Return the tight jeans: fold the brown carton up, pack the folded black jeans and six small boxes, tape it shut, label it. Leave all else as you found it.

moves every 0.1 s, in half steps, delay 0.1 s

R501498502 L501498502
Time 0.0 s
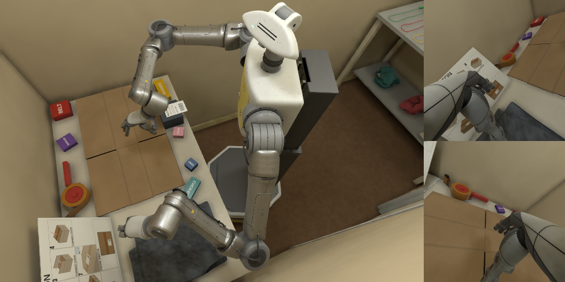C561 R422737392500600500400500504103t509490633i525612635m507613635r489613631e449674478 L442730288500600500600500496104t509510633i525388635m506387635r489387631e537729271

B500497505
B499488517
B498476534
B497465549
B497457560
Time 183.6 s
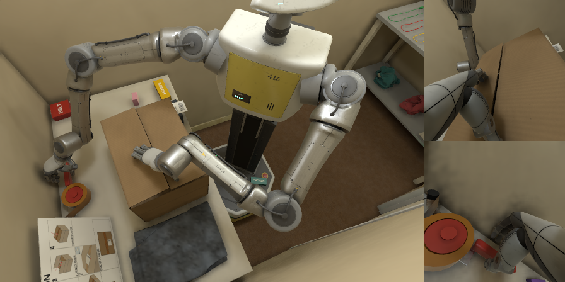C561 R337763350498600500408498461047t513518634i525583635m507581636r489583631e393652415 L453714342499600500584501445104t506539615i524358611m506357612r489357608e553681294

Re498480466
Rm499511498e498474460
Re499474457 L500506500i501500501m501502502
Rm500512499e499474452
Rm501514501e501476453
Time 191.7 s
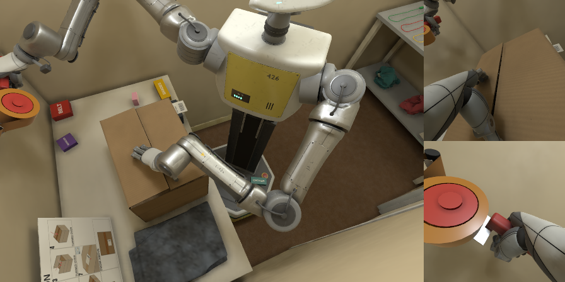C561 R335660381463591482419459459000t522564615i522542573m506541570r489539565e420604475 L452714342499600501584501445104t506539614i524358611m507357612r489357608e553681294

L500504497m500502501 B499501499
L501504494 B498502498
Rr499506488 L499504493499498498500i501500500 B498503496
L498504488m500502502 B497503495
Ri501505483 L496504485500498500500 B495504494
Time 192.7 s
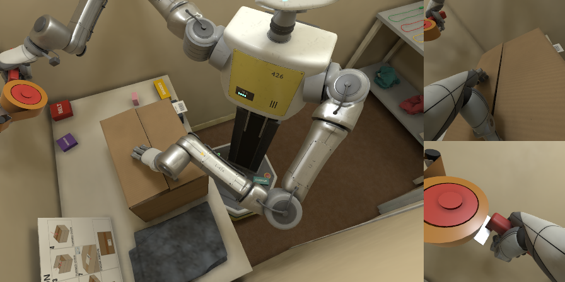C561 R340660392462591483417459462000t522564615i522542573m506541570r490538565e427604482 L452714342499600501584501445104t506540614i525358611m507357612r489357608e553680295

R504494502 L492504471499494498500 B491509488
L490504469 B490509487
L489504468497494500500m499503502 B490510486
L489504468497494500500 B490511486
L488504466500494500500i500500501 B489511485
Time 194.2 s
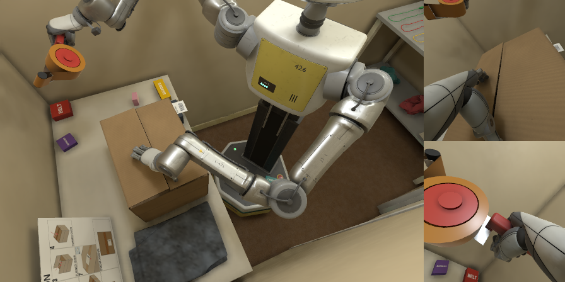C561 R364660435461591490412459477000t522564615i522542573m506541570r490538565e465603508 L452714342499600500583501445104t506539614i525358612m506358612r489357608e556674301

L488504463499494498500i500499500 B489512484
R504496499 L488504463499494498500m499502502 B489511485
Ri499505483 L488504466500494500500 B490511486
L489504468498494501500 B490510486
L489504468497494500500 B490510486
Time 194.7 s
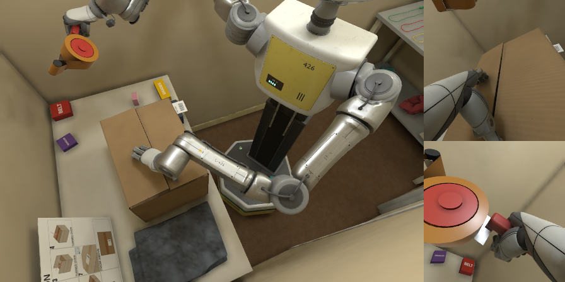C561 R374660448460591492411459482000t522564615i522542573m506541570r489539565e479603516 L452714342499600501583501445104t506539615i525357612m506358613r489357608e557672303

Ri500505483 L490504469499494498500 B491509487
L491504474500494500500t500499501 B492508489
L491504476 B493507490
L491504476499496498500m499502501 B493507490
L494504479499496498500 B494507491
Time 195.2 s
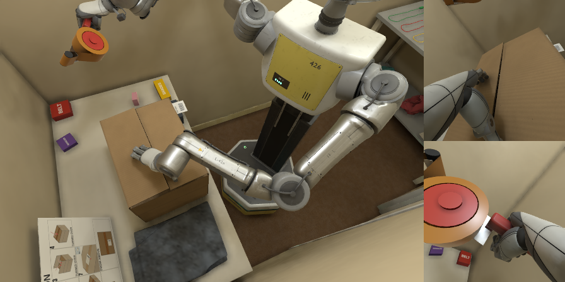C561 R381660458460591494410459486000t522564615i522542573m506541570r489539565e490603521 L452714342499600501583501445104t506539615i525357612m507358613r489357608e557671305

L496504483 B495506493
L497504484500498500500m499501501 B496504494
L497504487 B496503495
L500504490499498498500 B497503496
L499504493499498498500
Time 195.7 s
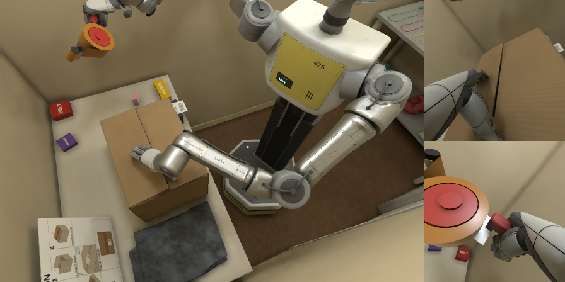C561 R386660463460591495409459488000t522564615i522542573m506541570r489539565e497603524 L452715342499600501583501445104t506539615i525357612m506358612r489357608e558670306

hold
L502504496
Lm499501501
hold
hold
R507498489503490510500 L504498499500500500500
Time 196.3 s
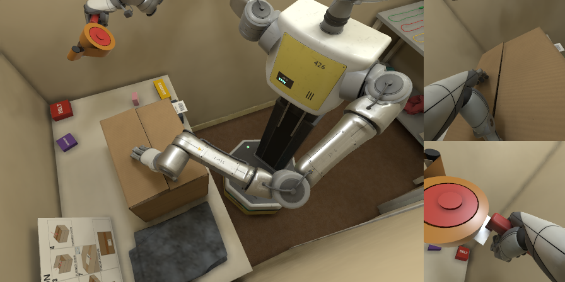C561 R386660464460591495409459488000t522564615i522542573m506541570r489539565e498603524 L452714342499600500583501445104t506539615i525357612m506358612r489357608e558670306

R508500478509482521500i501505483 Lm499501501
R507502474511478527500
R508504475511476527500 Li499501500
R508506475513474526500
R508506475513476526500i500505483
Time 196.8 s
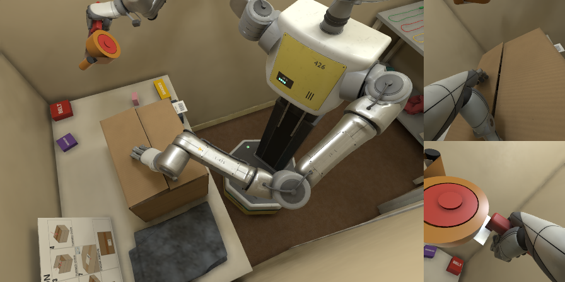C561 R386660459444583497421446471000t522564615i522542573m506541570r489538565e498608526 L452714342499600501584501445104t506539615i525357611m506357612r489357608e558670306

R510504474510476525500e490530500 Lt500499501
R508504475510476525500m500511499r499506490e490518498 Li500501501
R507506477512476524500e484512493 Lm500501502
R507508477512476524500e481504490
R507504477512476524500e477490485
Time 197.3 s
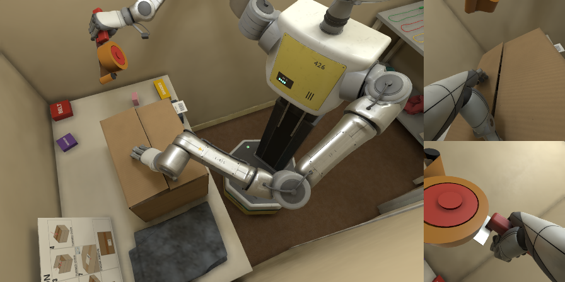C561 R387662452426567493445435447000t522564615i522542573m506541570r490539565e496614526 L452714342499600501584501445104t506539615i524357612m506357612r489357608e558670306

R507506477513476523500e474484480 Lm500501501
R507504474513474526500e466476474
R505506475513474526500e462474469 Lm500501500
R505506475512476524500m499511499e459476466
R505506475513478523500e458482464 Li501500500
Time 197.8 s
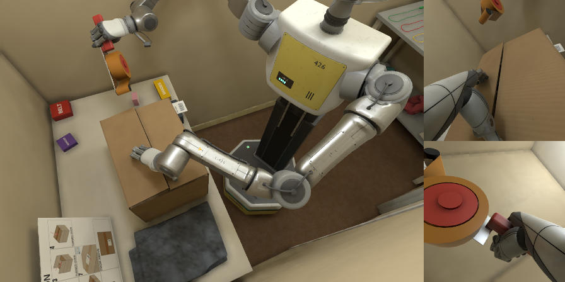C561 R387664446414548483477433429000t522564615i522542573m506541570r490539565e489609521 L452714342499600501584501445104t506539614i524358612m506357613r489357608e558670306

R505504475513478523500e459490466
R505504478512478521500
R506502488506486513500
Lm500501501
R503496500500500497500
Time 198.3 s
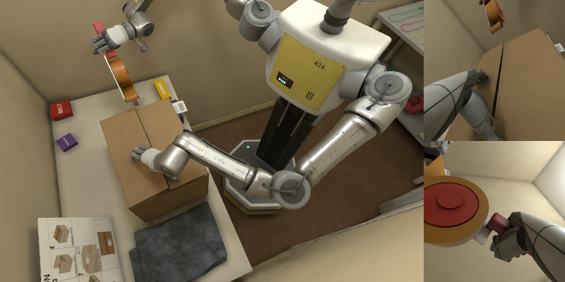C561 R387666440410532471504440420000t522564615i522542573m506541570r490539565e482607515 L452714342499600500584501445104t506539614i525358612m507357612r489357608e558670306

hold
R504496499500500497500
R503500503502500499500 L503504500
R490526523511500507500i499505483 L503508500500498500500
R482556541519500513500 L503514500499496498500
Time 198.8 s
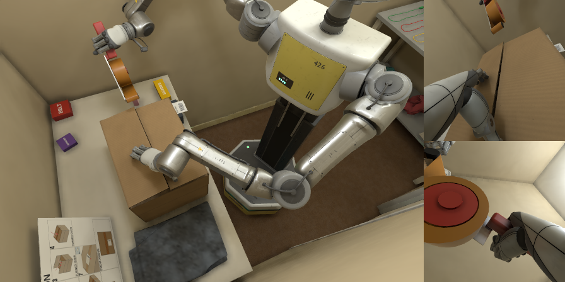C561 R387666440410532472504441420000t522564615i522542573m506541570r490539565e482607515 L452714342499600500584501445104t506539614i525358612m507357612r489357608e558670306

R485576533517500512500 L503518500
R496582514511502507500 L502518499500496497500i499500500
R505580496e446536456 L502514499
R510574487e454544463
R515554483 L504510499500498500500m498502501
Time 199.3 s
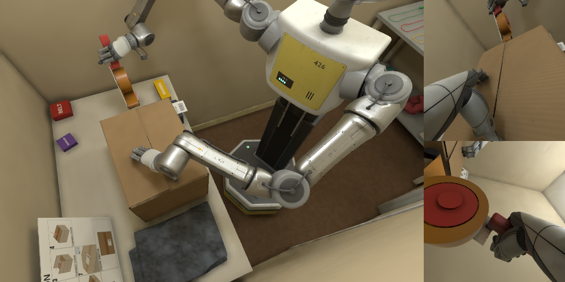C561 R384685446407526475510451413000t522564615i521542573m506541570r490539565e469612505 L452716342500600500585500447104t506540614i525358612m508357612r489357608e558671307

R515526475i500505483
R519506472
R519498472500500497500 Lt500498501m498502502
R513496481 Lm498502502
R508496488 Lm498502502
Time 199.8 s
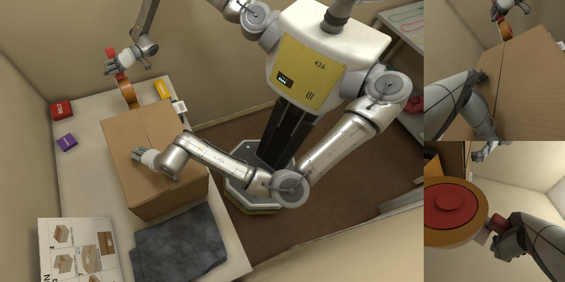C561 R387693441406526476509452413000t522563615i521541573m506540570r489539566e465616501 L452716342500600499585500447104t506540614i524358612m507357611r489357608e558671307

Ri501506484 Lm498502502
hold
R505492493
R505476493
R506460495r500506489 Lm497503503
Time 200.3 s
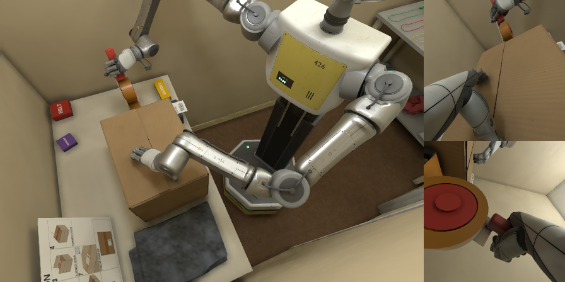C561 R387693440407526476510454412000t522563616i522541572m505540570r489539566e465616501 L452716342500600500585500447104t506540614i524358612m507357611r489357608e558671307

R506450495
R506448495
R505450496493502495500i501506485
R503450497496502495500
R503452497497502497500m500511499
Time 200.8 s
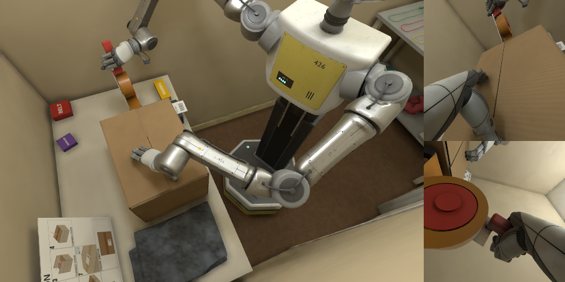C561 R387683440406526476510455412000t522563616i522541572m506540570r490539566e471611506 L452716342500600500585500447104t506540614i524358612m506357612r489357608e558671307

R506456495502500499500
R512464483506500501500 Lm499503502
R517470471510502502500 Lt500498502
R519478469511502504500
R522484467511500504500 Lm499503502
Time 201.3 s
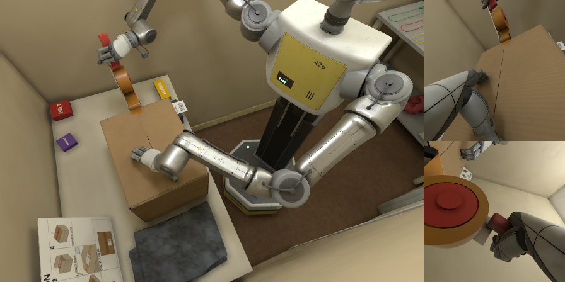C561 R389673437406525478511461409000t522563615i522542572m506540570r490539565e477606510 L452716342500600499585500447104t506540614i524358612m506357612r489357608e558670307

R521490465511500504500
R519494464508500504500 Lm500502502
R516500472504500502500 Lm501501501
hold
Lm502500501
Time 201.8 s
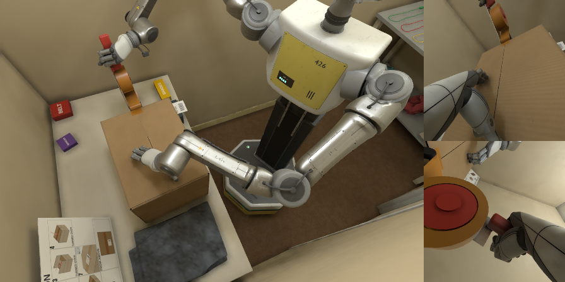C561 R392669431405522480514472405000t522563615i522541572m506540570r490539565e478605512 L452716342499600500585500447104t506540614i524358612m505359613r489357608e558671307

Lm502499501
R510508487497504500500 Lt500497502
R519504472501504502500i500507486 Lm501499500
R526498456507502505500
R530496448508502506500
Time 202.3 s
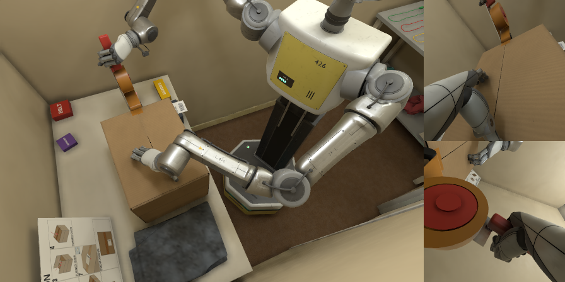C561 R393669429405523480514474404000t522563615i522541572m506540570r490539565e479605512 L452716342500600499585500448104t506540614i524358612m506358613r489357608e558671307

R531498446509502508500
R535502441508504506500
R537504434505504506500t502508495m501511499
R541508423505504506500t502510494
R546512414502504506500t503511493
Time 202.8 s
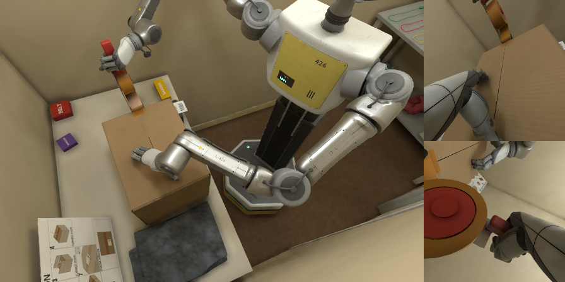C561 R398663418403519482516488402000t522562616i520540573m505540571r489539566e478605511 L452716342500600499585500448104t506540614i524358612m507357612r489357608e558671307

R549514411498504504500t503513491i502509486m501512499r501506488
R547514412497506505500t503515490
R549514411494508505500t504516489r501505487
R546512417490508503500t504517488i503509486m502512499
R533514442484508500500t504518487i503510487r502505487e456522448
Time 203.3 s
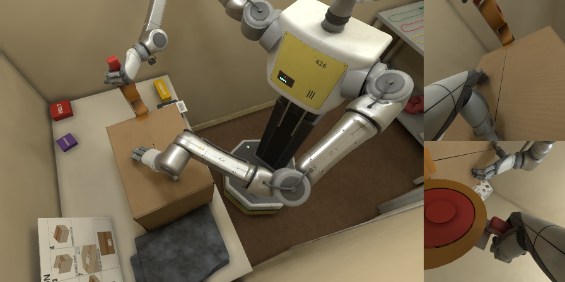C561 R408661399403515482519505402000t522561616i520539573m505540572r488540567e470608504 L452716342500600499585500448104t506540614i524358612m507357612r489357608e558671307

R520516468t504520487
Rt505520486r502505486
R510516487473512496500t505521485m501511498r502505486
Rt505522484i503510488
Rt505522483r503505485
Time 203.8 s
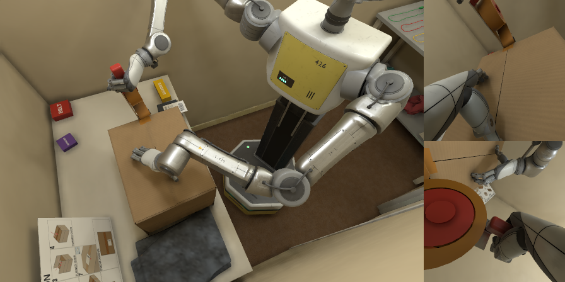C561 R411661393403514482520510403000t522562616i521539573m506540572r489540567e468609501 L452716342500600499585500448104t506540614i524358612m506357612r489357608e558671307

R508518488
R502520499469512494500t505522483i503510489
R496522511465512492500 Lt500497503
R494526518464512491500i503510489
R492528519465510492500r502505484
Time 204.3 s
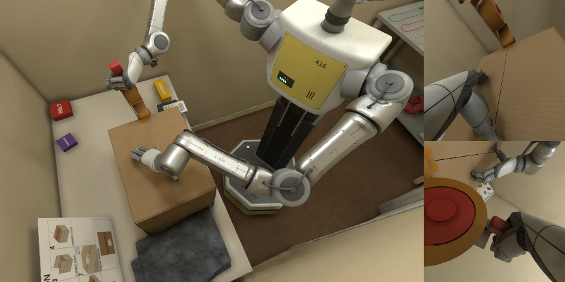C561 R409661396403515482519506402000t522564615i521539573m506540572r489540567e469608503 L452716342500600499585500448104t506540614i524358612m506357612r489357608e558671307

R492528519468510492500t505521484i503510490
R492530519468508492500t505521484
R490530519469508494500r502505484
R491530518472508494500i502509490m501510497
R492528519475508497500t505520483 Lt500496503
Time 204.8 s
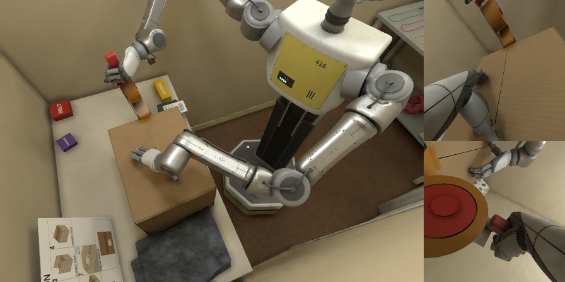C561 R405663405404520481518494402000t523566614i522541573m506541571r490540566e473607507 L452716342500600499585500448104t506540614i524358612m506357612r489357608e557671307

R492528519475508497500
R492526519476508499500t505520482m500510497
R491524520477508500500t505520482 Lm501502501
R491522520480508501500t505520482i501508490
R489518522481506502500t505520482
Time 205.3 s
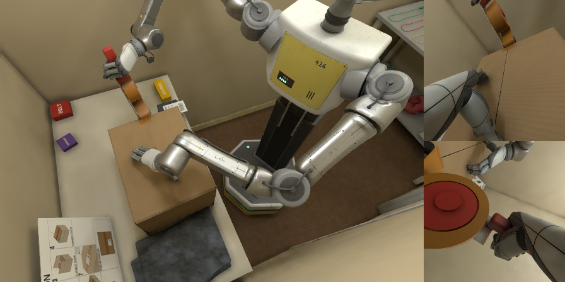C561 R401667413405523480516483403000t523567613i523542572m507541571r491540566e475606509 L452716342500600499585500448104t506540614i524358612m507357612r489357608e558671307

R489516524481506502500t505520481m499510497r500505484
R489512527483508501500t505520481i500507490
R487510529486508501500t505520481
R487506531487506500500i500507489
R487506534489504499500t505520481r499505485
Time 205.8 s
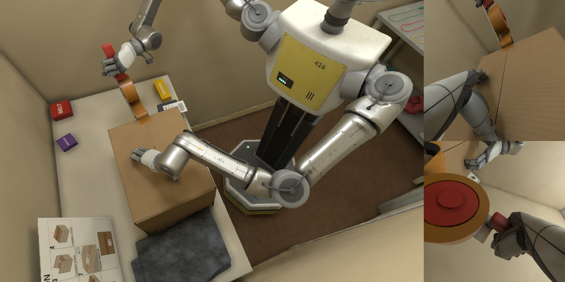C561 R397670420405523480514472405000t523568612i523543572m507541571r491539566e476606509 L452716341500600499585499448104t506540614i524358612m507357612r489357608e558671307

R487504534490502498500
R487504534492502496500m498509496 Lm499502502
R488504533492502496500t505521481i500507488r499505485
R487504531491500495500 Lm500503502
R487506531492500494500r498505485
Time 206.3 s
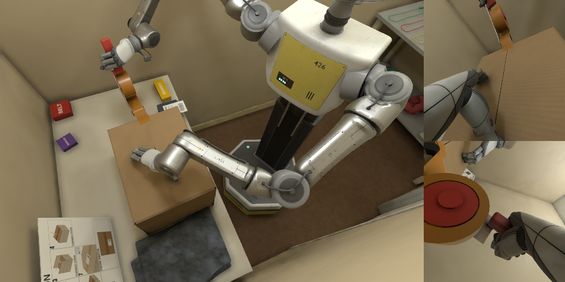C561 R393672429405523479512464408000t523568612i522543572m506541570r490539566e476606510 L452716342500600499585500448104t506540614i524358612m506357612r489357608e558671307

R487506531492502494500i499506488
R487504531492502494500
R487504531492500494500i499506487 Lm500503502
R488504530493500495500
R496498514499500498500
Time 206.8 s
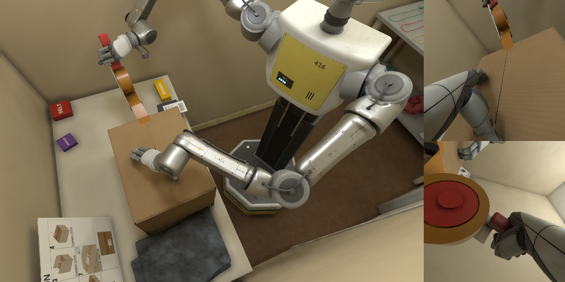C561 R388674438406526477510457411000t523568613i522543572m506541570r490539566e476607510 L452716342500600499585500448104t506540614i524358612m506357612r489357608e558671307

R506490495504500502500
R512482480510502502500i499506486
R517480473511502504500
R519484469513500503500t505521481
R520492468514498504500
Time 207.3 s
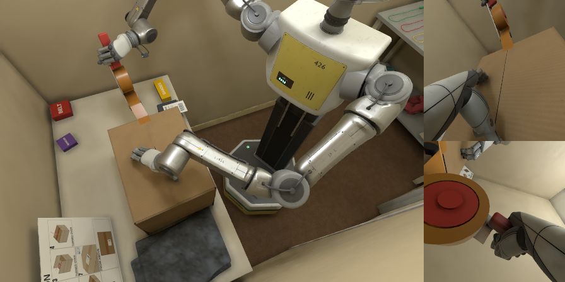C561 R390671435405523479511463408000t523568613i522543572m506541570r490539566e477606511 L452716342500600499585500448104t506540614i524358612m506357612r489357608e558671307

R521492465515498506500i500506485
R523490461514500504500
R524486457514500504500
R527482454512498506500
R529480453512498506500
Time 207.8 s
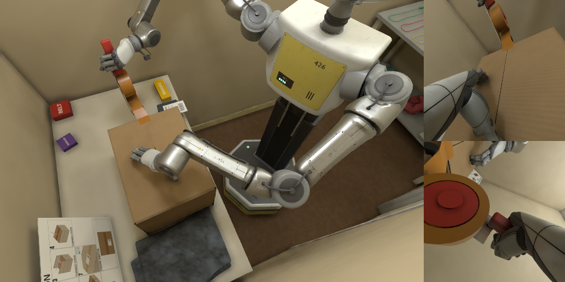C561 R395669425404520482513477404000t523568613i522543572m506541570r490539566e477605510 L452716342500600499585500448104t506540614i524358612m506357612r489357608e558671307

R526482456514500504500t505521481i499506484
R517488473
R508494491 Lt500495504
R504496499
hold
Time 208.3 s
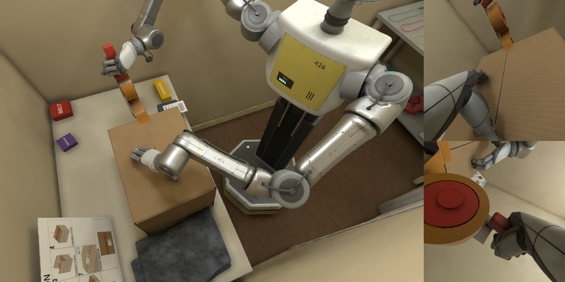C561 R398667418403518483514484402000t523568613i522543572m506541570r490539566e476606510 L452716342500600499585500448104t506540614i524358612m506357612r489357608e558671307

R505496493502498499500
R521492465506498501500
R535488435511500504500 Lm500504502
R542486419512502506500
R547490412511500504500t505522482m499510497
